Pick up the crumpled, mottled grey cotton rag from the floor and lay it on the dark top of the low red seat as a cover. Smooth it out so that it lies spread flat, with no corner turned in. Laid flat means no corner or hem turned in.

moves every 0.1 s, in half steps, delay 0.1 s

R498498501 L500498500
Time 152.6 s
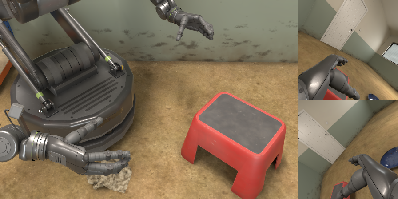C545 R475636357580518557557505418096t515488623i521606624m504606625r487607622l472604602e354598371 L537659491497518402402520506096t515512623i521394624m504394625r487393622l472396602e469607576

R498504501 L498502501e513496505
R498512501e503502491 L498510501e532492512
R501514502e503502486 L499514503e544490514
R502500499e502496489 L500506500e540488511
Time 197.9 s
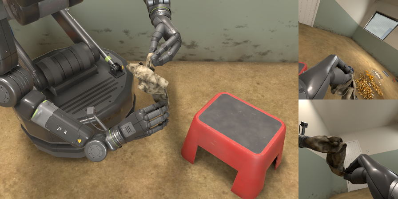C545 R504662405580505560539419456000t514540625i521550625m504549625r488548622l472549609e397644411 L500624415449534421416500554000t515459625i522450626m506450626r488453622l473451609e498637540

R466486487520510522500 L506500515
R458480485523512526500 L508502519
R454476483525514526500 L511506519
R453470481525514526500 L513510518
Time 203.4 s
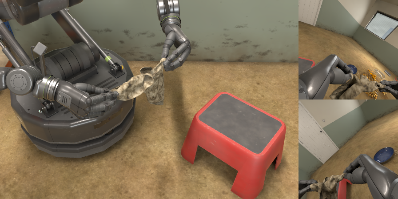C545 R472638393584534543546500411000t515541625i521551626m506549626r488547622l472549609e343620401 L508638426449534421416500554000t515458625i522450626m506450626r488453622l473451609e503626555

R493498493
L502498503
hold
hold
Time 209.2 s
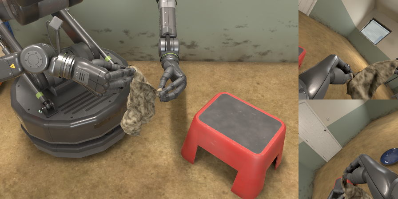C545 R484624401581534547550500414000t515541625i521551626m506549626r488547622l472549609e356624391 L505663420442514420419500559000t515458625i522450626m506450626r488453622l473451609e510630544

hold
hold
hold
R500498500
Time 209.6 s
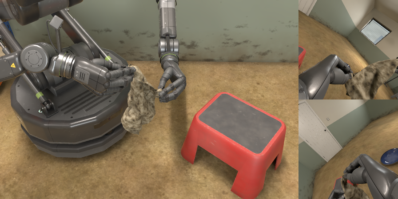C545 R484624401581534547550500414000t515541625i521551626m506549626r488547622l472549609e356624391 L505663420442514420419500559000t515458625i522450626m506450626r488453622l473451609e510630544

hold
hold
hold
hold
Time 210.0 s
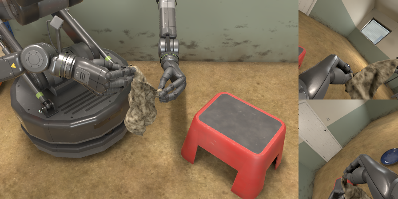C545 R484624401581534547550500414000t515541625i521551626m506549626r488547622l472549609e356624391 L505663420442514420419500559000t515458625i522450626m506450626r488453622l473451609e510630544

hold
hold
hold
hold
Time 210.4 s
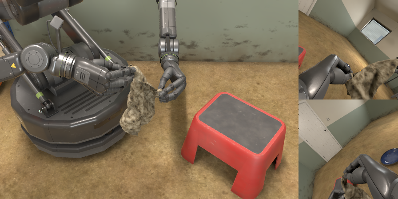C545 R484624401581534547550500414000t515541625i521551626m506549626r488547622l472549609e356624391 L505663420442514420419500559000t515458625i522450626m506450626r488453622l473451609e510630544

hold
hold
hold
hold
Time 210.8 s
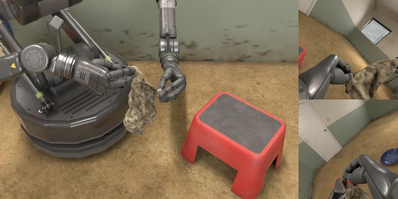C545 R484624401581534547550500414000t515541625i521551626m506549626r488547622l472549609e356624391 L505663420442514420419500559000t515458625i522450626m506450626r488453622l473451609e510630544

hold
hold
hold
hold
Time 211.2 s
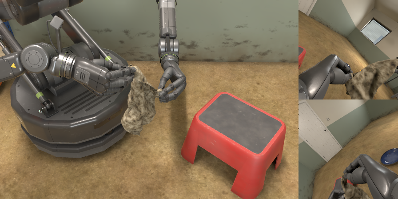C545 R484624401581534547550500414000t515541625i521551626m506549626r488547622l472549609e356624391 L505663420442514420419500559000t515458625i522450626m506450626r488453622l473451609e510630544

hold
hold
hold
hold
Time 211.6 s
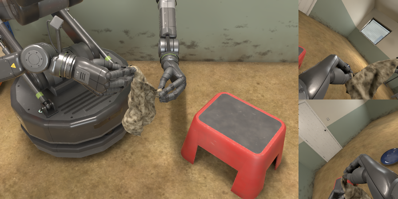C545 R484624401581534547550500414000t515541625i521551626m506549626r488547622l472549609e356624391 L505663420442514420419500559000t515458625i522450626m506450626r488453622l473451609e510630544

hold
hold
hold
hold
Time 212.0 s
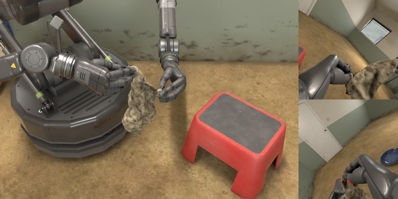C545 R484624401581534547550500414000t515541625i521551626m506549626r488547622l472549609e356624391 L505663420442514420419500559000t515458625i522450626m506450626r488453622l473451609e510630544

hold
hold
hold
hold
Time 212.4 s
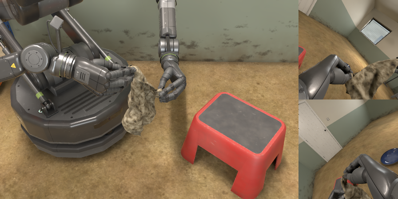C545 R484624401581534547550500414000t515541625i521551626m506549626r488547622l472549609e356624391 L505663420442514420419500559000t515458625i522450626m506450626r488453622l473451609e510630544

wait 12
Lt506457474
Lt505466481i497519491m499507495r499495501l498495501
Lt502495496i499495500m498488500r498479502l496484502
Lt500524500i500476501m498473500r499470502l498471501
Lt500534500i499471500m499468500r500473500l501471499
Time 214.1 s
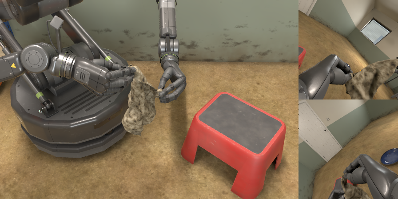C545 R484624401581534547550500414000t515541625i521551626m506549626r488547622l472549609e356624391 L505663420442514420419500559000t514458624i522448626m505448625r487447623l471445611e510630544

Lt500534500i499476498m500478499r502486498l502480498
Lt500516499i499486498r501491498l502490498
Lt500504500
Lm500499500r500496499
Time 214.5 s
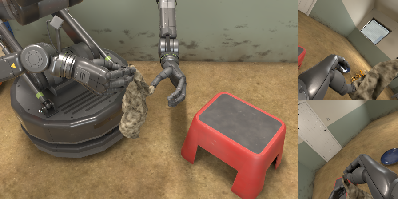C545 R484624401581534547550500414000t515541625i521551626m506549626r488547622l472549609e356624391 L505663420442514420419500559057t515491624i521419625m504417625r487420622l471416610e510630544

Lt500499500
Li500500501
hold
hold
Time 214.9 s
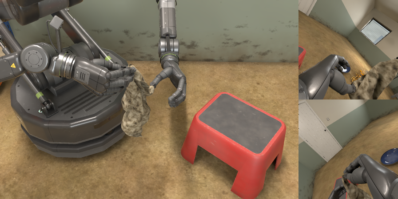C545 R484624401581534547550500414000t515541625i521551626m506549626r488547622l472549609e356624391 L505663420442514420419500559059t515490624i521416625m504417625r487416621l472415609e510630544

L508504509
L522512521502500499500
L537522535503502498500
L545526544505504497500
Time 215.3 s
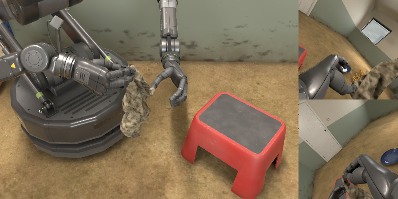C545 R484624401581534547550500414000t515541625i521551626m506549626r488547622l472549609e356624391 L507665421442514420419500559058t515490624i521417626m504417625r487416621l472415609e512629545

L549530549504504495500
L550532551504502495500
L544528545505502497500
L535522536503502498500
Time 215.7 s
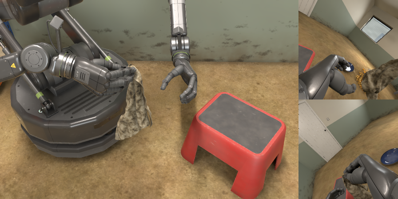C545 R484624401581534547550500414000t515541625i521551626m506549626r488547622l472549609e356624391 L516671431441518422420500561058t515490624i521417626m504417625r487416621l472415609e520622547

L522512521502502499500
L510504510
hold
hold
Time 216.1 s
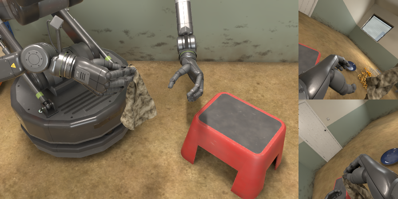C545 R484624401581534547550500414000t515541625i521551626m506549626r488547622l472549609e356624391 L521674436440520423421500561058t515490624i521417626m504417625r487416621l472415609e523619548

hold
hold
hold
hold
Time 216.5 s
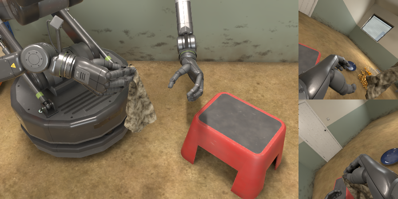C545 R484624401581534547550500414000t515541625i521551626m506549626r488547622l472549609e356624391 L521674436440520423421500561058t515490624i521417626m504417625r487416621l472415609e523619548

hold
hold
hold
hold
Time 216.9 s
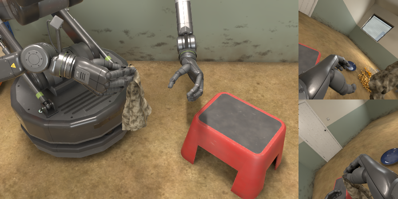C545 R484624401581534547550500414000t515541625i521551626m506549626r488547622l472549609e356624391 L521674436440520423421500561058t515490624i521417626m504417625r487416621l472415609e523619548

hold
hold
hold
hold
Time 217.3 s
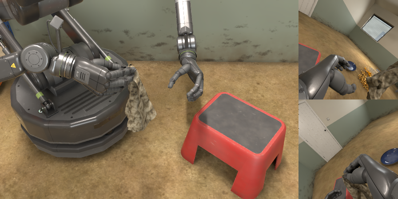C545 R484624401581534547550500414000t515541625i521551626m506549626r488547622l472549609e356624391 L521674436440520423421500561058t515490624i521417626m504417625r487416621l472415609e523619548

hold
hold
hold
hold
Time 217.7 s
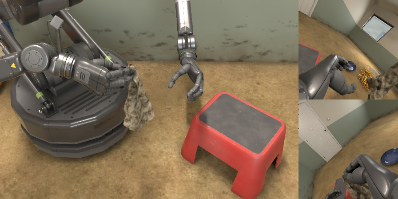C545 R484624401581534547550500414000t515541625i521551626m506549626r488547622l472549609e356624391 L521674436440520423421500561058t515490624i521417626m504417625r487416621l472415609e523619548

hold
hold
hold
hold
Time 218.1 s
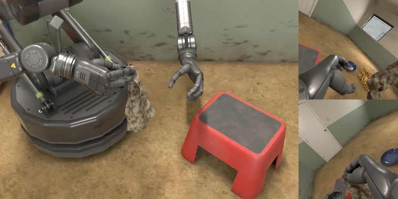C545 R484624401581534547550500414000t515541625i521551626m506549626r488547622l472549609e356624391 L521674436440520423421500561058t515490624i521417626m504417625r487416621l472415609e523619548

hold
hold
hold
hold
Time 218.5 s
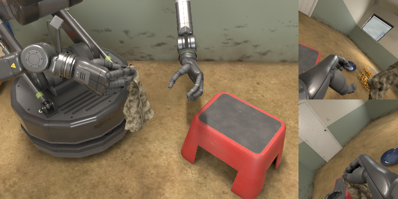C545 R484624401581534547550500414000t515541625i521551626m506549626r488547622l472549609e356624391 L521674436440520423421500561058t515490624i521417626m504417625r487416621l472415609e523619548

hold
hold
hold
hold
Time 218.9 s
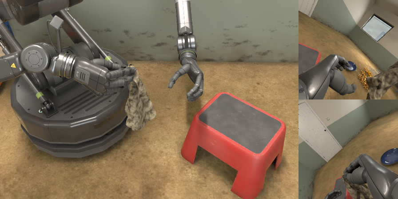C545 R484624401581534547550500414000t515541625i521551626m506549626r488547622l472549609e356624391 L521674436440520423421500561058t515490624i521417626m504417625r487416621l472415609e523619548

hold
hold
hold
hold
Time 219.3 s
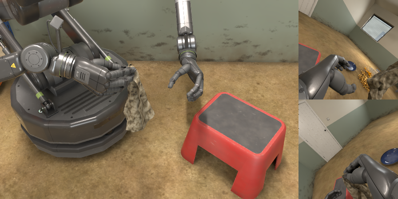C545 R484624401581534547550500414000t515541625i521551626m506549626r488547622l472549609e356624391 L521674436440520423421500561058t515490624i521417626m504417625r487416621l472415609e523619548

hold
hold
hold
hold
